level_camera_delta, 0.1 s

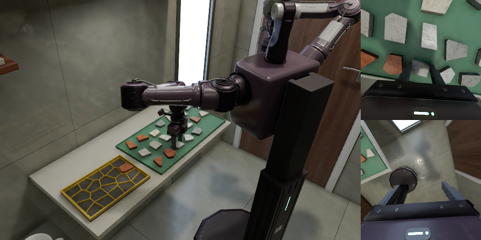R 490 595 1459, 0 100 0, 83 0 56, 110. L 14 878 1099, 0 100 0, 50 0 86, 47. Base. Camera 908, 2 56 83, 100 -3 0

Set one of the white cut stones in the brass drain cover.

L500494500500500500492 B500500500
